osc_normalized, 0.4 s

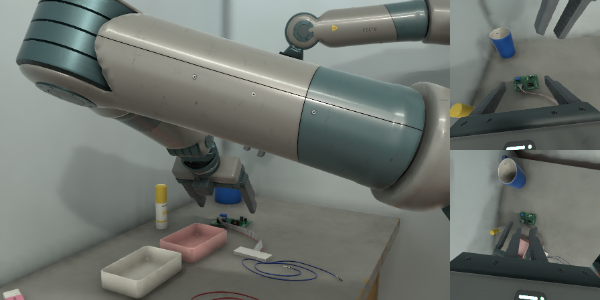R 626 306 180, 19 30 -93, -56 -74 -36, 22. L 637 367 57, 60 -43 -67, -59 -81 -1, 108. Camera -239 615 329, 95 -26 -17, -27 -96 0

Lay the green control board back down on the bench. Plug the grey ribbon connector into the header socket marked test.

[0.000, 0.000, 0.000, 0.000, 0.000, 0.000, 0.66, -0.072, 0.051, 0.155, 0.000, 0.000, 0.000, -0.68]
